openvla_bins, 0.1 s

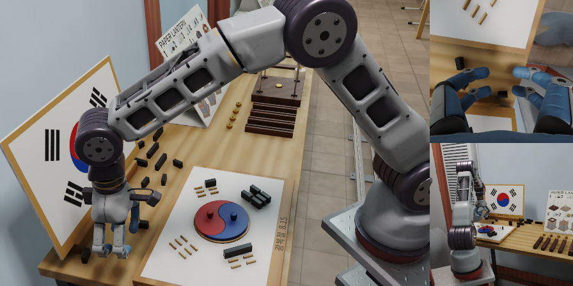R -186 197 791, 1 83 56, -8 56 -82, 35, tips 18 -26 131, 18 26 131, -18 26 131, -18 -26 131. Base. Camera 666, 0 -82 -57

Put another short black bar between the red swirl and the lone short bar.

116 132 131 128 132 131 71 128 128 128 128 128 128 128 128 128 128 128 128 128 128 128
